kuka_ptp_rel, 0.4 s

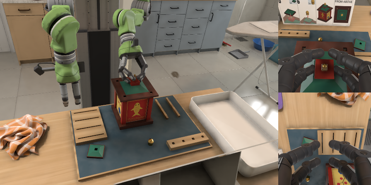R joints 3 12 54 38 133 130 -50, 590 -222 213, 0 0 -100, -100 -1 0, 15, tips 18 -15 146, 18 15 146, -18 15 146, -18 -15 146. L joints -33 -35 58 81 -3 -78 147, 520 30 217, 71 0 -70, 0 -100 0, 6, tips 18 13 143, 18 -8 141, -18 -23 146, -18 23 146. Torso joints 846. Base. Camera 1200 -234 679, -75 31 -59, 33 94 8

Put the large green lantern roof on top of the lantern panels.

R: GRIP(14.8)
L: PTP_REL {A1 -0.11, A2 0.40, A3 -0.97, A4 -0.71, A5 -0.80, A6 1.37, A7 0.22}
L: GRIP(0.0)
L: SET_thumb({thumb_x 0.0, thumb_y -4.2, thumb_z -2.1})
L: SET_index({index_x 0.0, index_y 4.7, index_z -2.9})
L: SET_middle({middle_x 0.0, middle_y 5.9, middle_z -3.0})
L: SET_ring({ring_x 0.0, ring_y -6.0, ring_z -3.0})
